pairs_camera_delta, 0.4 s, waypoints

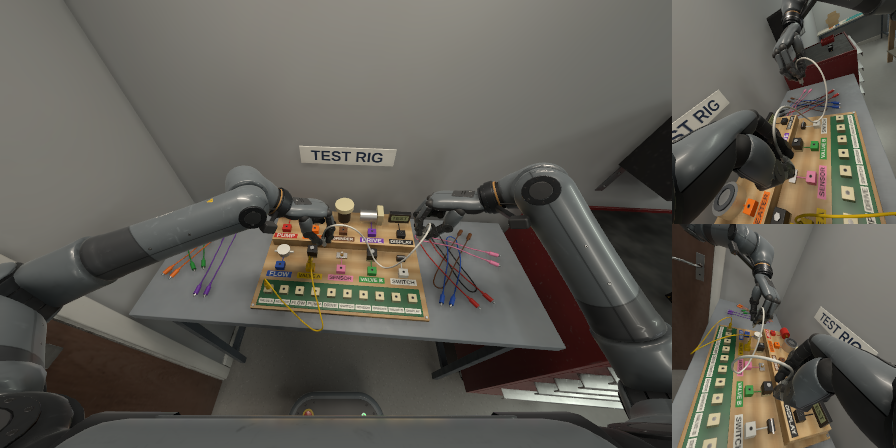R 214 19 536, -26 71 65, -80 -54 26, 3, tips 17 38 123, 24 57 124, 6 57 125, -14 43 57. L -32 37 565, 21 73 64, -86 45 -23, 4, tips 16 -35 123, 24 -56 125, 6 -54 124, -14 -43 56. Base. Head 0 49. Camera 641, 0 -66 -75

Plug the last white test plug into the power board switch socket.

R: position x=-2 y=+30 z=+32 rotation rx=-0.3 ry=+5.3 rz=+1.0 grip=-3 thumb thumb_x=+2 thumb_y=+21 thumb_z=-8 index index_x=-1 index_y=-10 index_z=-4 middle middle_x=+0 middle_y=-12 middle_z=-6 ring ring_x=+0 ring_y=-1 ring_z=+0 | L: position x=+1 y=+5 z=+0 rotation rx=+0.0 ry=-2.2 rz=-0.7 grip=-4 thumb thumb_x=+2 thumb_y=-16 thumb_z=-6 index index_x=-1 index_y=+10 index_z=-4 middle middle_x=+0 middle_y=+6 middle_z=-3 ring ring_x=+0 ring_y=+0 ring_z=+0 | base forward=+0 left=+0 turn_left=+0.0
